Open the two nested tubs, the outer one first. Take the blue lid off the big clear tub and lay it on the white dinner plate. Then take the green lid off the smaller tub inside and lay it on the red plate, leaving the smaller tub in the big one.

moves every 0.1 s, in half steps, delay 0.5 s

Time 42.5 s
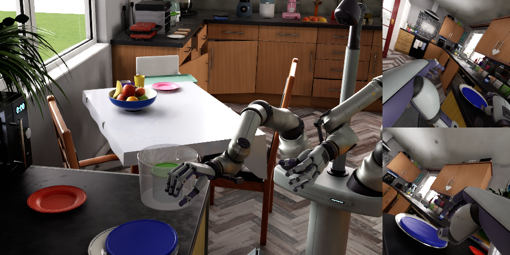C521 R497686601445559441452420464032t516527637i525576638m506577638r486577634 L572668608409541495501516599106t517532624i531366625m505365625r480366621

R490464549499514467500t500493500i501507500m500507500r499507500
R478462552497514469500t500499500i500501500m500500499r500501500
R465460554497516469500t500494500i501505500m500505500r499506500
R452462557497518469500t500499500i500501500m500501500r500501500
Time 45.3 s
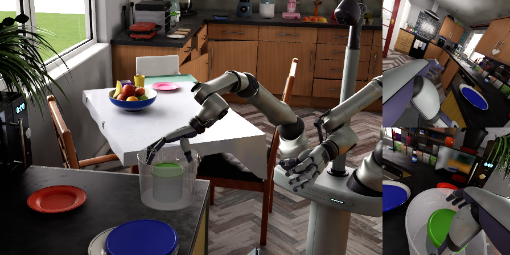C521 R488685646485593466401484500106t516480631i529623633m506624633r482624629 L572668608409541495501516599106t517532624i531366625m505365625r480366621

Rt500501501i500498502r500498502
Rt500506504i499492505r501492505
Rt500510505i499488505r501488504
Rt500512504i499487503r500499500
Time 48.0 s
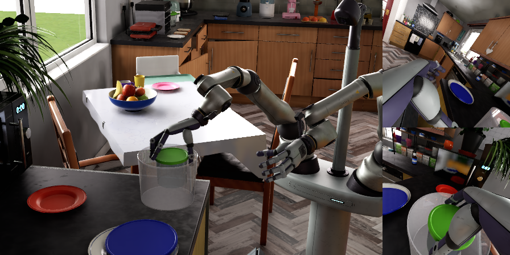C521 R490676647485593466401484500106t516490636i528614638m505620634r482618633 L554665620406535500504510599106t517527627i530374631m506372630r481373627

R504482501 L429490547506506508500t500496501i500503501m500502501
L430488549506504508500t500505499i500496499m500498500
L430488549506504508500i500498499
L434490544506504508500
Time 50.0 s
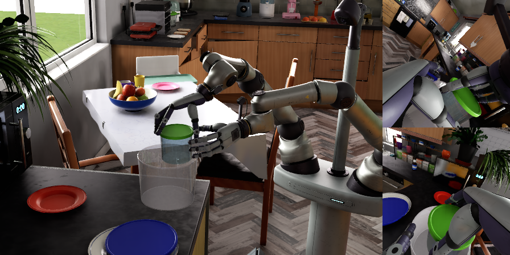C521 R493657649485593466401484500106t516489636i528614638m506620634r482618633 L505660651403519513513498599106t517520631i529377633m506376633r482376629

L492504501
R500500500
Lt500499500m500501500r500501501
Lt500493504i499506504m500507504r501507504
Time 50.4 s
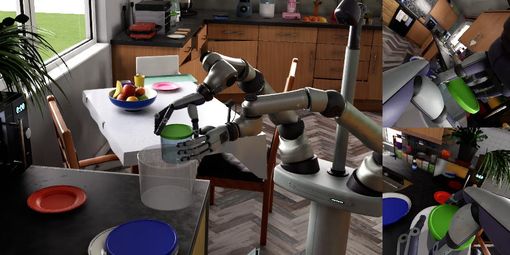C521 R493657649485593466401484500106t516489636i528614638m506620634r482618633 L497663653403520513512498599106t517520631i529377633m506376633r482376629

Rt501507502i501495502m500498501r499498501 Lt500488505i499511505m500512504r501512504
Lt500488505i499513505m500512504r501513503
Lt500488502i499512502m500511501r501512501
Ri501495501r499497501 Li500497499m500510500r501511500
Rt501508502i501495501r499497501 Lt500500499m500512500r501512500
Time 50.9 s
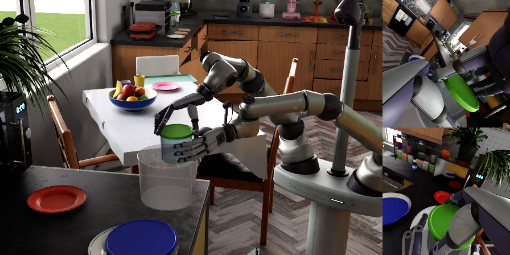C521 R493657649485593466401484500106t516489636i528614638m505620634r482618633 L495664653403519513512498599106t517520631i529377633m506376633r482376630

Ri501496501m500499500r499497501 Lt500499501i499508502m500502501r500502500
Ri501496501r499497501 Lt500482503i499519503m500505500r500501500
Ri501496501r499497501 Lt500464502i498527503m500509500r500498500
Ri501495502r499496501 Lt500461501i498524502m500511500r500503500
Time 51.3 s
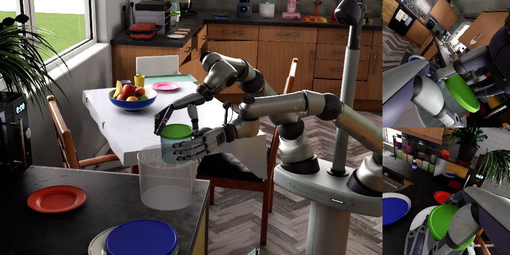C521 R493657649485593466401484500106t516488636i528614638m506620635r482618633 L495664653403519512512498599102t516508637i528389638m505389638r483390634

Ri501495502m500498500r499496501 Lt501458502i498529501m500516499r500507501
Ri501495502r499496501 Lm500517499
Ri501495501r499497501
Ri501495501r499497501 Li498528501
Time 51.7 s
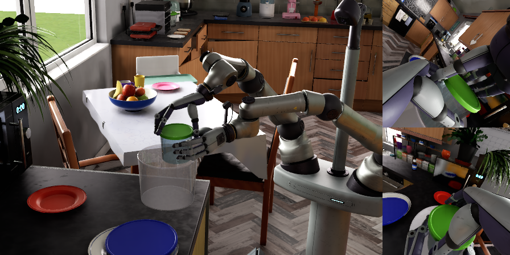C521 R493657649485593466401484500106t516489636i528614638m505620635r482618633 L495664653403519512512498599100t517508637i528391638m506393638r483396634

Ri501495501r499497501
Ri501495501r499497501
Ri501495501r499497501
Ri501496501r499496501
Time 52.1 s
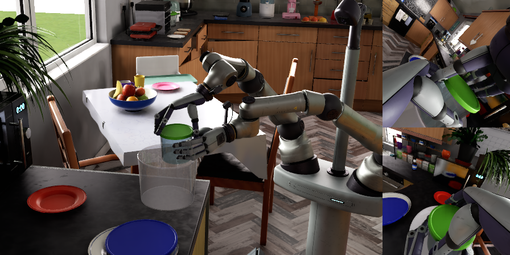C521 R493657649485593466401484500106t516489636i528613638m506620635r482618633 L495664653403519513512498599097t516506637i528391638m506393638r483397634

Ri501496502r499496501
R500498500t501515503i501491503m500496501r499495501
R500492500t501519504i501488503m500495501r499495501
R498488499t501521504i500485503m500492502r499495501
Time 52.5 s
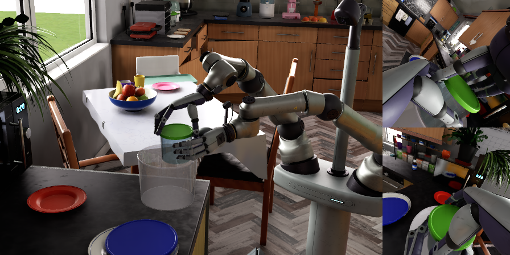C521 R493657649485593466401484500106t516489636i528613637m505620635r482618633 L495664653403519513513498599097t516506637i528391638m505393638r484397634

R500488497t501524504i500484503m500489503r499496501
R500486500500500500500i500485502r499496501
R502482501t502524504i500486502r499496501
Ri500486502r499495501
R500498500i500486503r499495501
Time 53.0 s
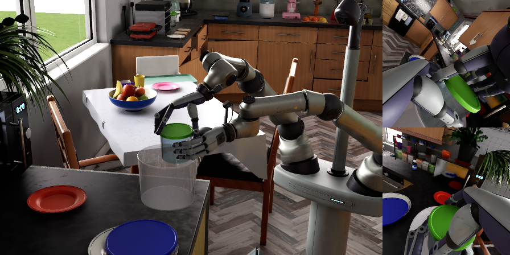C521 R493656649485593466401484500106t516491636i528612638m505619635r482617633 L495663653403519513513498599097t517506637i528391638m506394638r484397634

Rt500523504i500485503r499495501
Rt499523504i500485503r499495501
R500500500i500485503r499495501
R500500506497502500500i501485503r499495501
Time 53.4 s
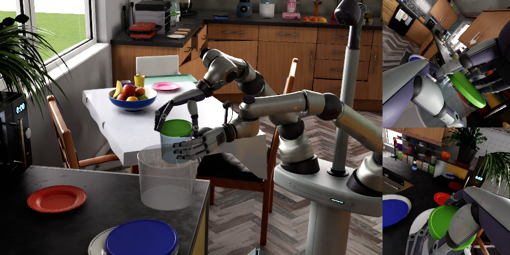C521 R493653649485593466401484500106t517491636i528611638m506619637r482618633 L495664653403520513513498599097t517507637i528392638m506394638r484397634

R501500514494506500500i501485503r499496501
R503498521493510502500t498524504i501485503r499496501 Lt500458502i498528501m500515500r500504500
R505500522492512504500i501485503r499495501
R505504519493508502500t498523504i501485503r499495501
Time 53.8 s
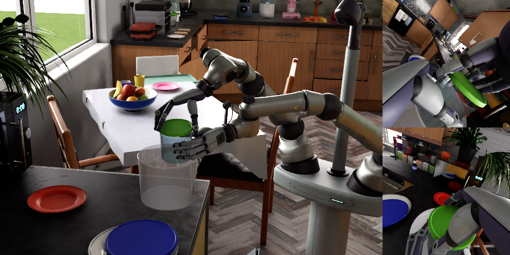C521 R493653649485593466401484500106t517490636i528611638m506619637r482618633 L495664653403519513512498599097t517507637i528392638m505394638r484397634

R501510511497504500500t498522504i501486503m500490502r499495501 Li498527501m500515499
R500510506t499511503i501494502m500495501r499498501
R502506501t501501500i500501500m500500499r500500501
R500502500t501500500m500500499r500501500
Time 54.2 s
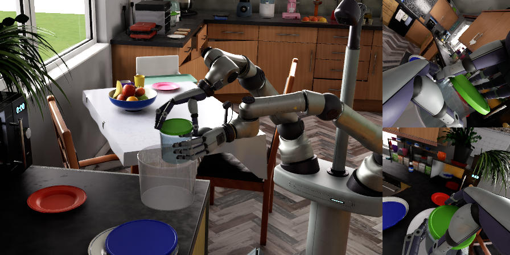C521 R494653652482591463402483506106t517490636i528611638m506619637r482618633 L495664653403519513513498599097t516507637i528392638m505394638r484397634

Rt500499499i500501500m500501499r500501499
Rt500498499i500502500m500502499r500502498 Lt503458502i499527501r500505500
Rt500497498i500503499m500503498r500503497
Rt500493496i501508495m500504497r500504497
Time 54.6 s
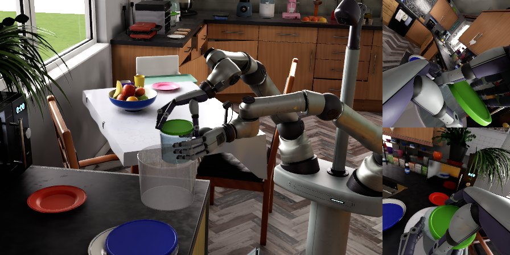C521 R494654654480590461402483509106t516489636i528613638m505620637r482619632 L495664653403519513512498599097t515507637i528392638m506394638r484397634

Rt500494497i501507496m500501499r500502499
Rm500499500
Rr500499501
hold
